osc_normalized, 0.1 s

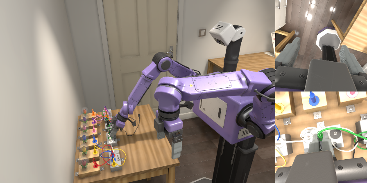R 630 -283 58, 56 -9 -82, -16 -99 0, 10. L 531 249 382, 0 0 -100, 0 -100 0, 94. Base. Camera 798 718 882, -30 -83 -47, -93 36 -6

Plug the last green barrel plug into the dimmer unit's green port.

[0.003, 0.002, -0.024, 0.000, 0.000, 0.000, 1.00, 0.000, 0.000, 0.000, 0.000, 0.000, 0.000, -1.00, 0.000, 0.000, 0.000]
